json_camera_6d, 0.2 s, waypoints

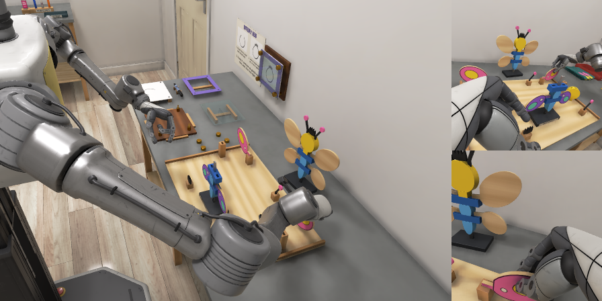R 245 193 1084, -16 46 87, 93 -22 29, 1, tips 17 42 135, 26 59 136, 7 60 135, -11 44 66. L -221 -40 1229, 11 97 -21, -98 7 -16, 20, tips 14 -25 134, 16 -76 136, 7 -47 80, -11 -43 72. Base. Camera 901, 4 -80 -60
{"right": {"position": [0.245, 0.193, 1.084], "rotation": [-0.326, -0.858, 0.398, 0.932, -0.220, 0.289], "gripper": 0.001, "thumb": [0.017, 0.042, 0.135], "index": [0.026, 0.059, 0.136], "middle": [0.007, 0.060, 0.135], "ring": [-0.011, 0.044, 0.066]}, "left": {"position": [-0.221, -0.040, 1.229], "rotation": [0.142, -0.225, -0.964, -0.984, 0.073, -0.162], "gripper": 0.020, "thumb": [0.014, -0.025, 0.134], "index": [0.016, -0.076, 0.136], "middle": [0.007, -0.047, 0.080], "ring": [-0.011, -0.043, 0.072]}, "base": [0.000, 0.000, 0.000]}

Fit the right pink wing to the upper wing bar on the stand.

{"right": {"position": [0.247, 0.192, 1.081], "rotation": [-0.321, -0.871, 0.371, 0.932, -0.222, 0.286], "gripper": 0.000, "thumb": [0.019, 0.063, 0.127], "index": [0.023, 0.048, 0.132], "middle": [0.006, 0.051, 0.131], "ring": [-0.011, 0.045, 0.063]}, "left": {"position": [-0.221, -0.040, 1.229], "rotation": [0.142, -0.225, -0.964, -0.984, 0.073, -0.162], "gripper": 0.020, "thumb": [0.015, -0.025, 0.135], "index": [0.016, -0.075, 0.135], "middle": [0.007, -0.047, 0.081], "ring": [-0.011, -0.043, 0.071]}, "base": [0.000, 0.000, 0.000]}
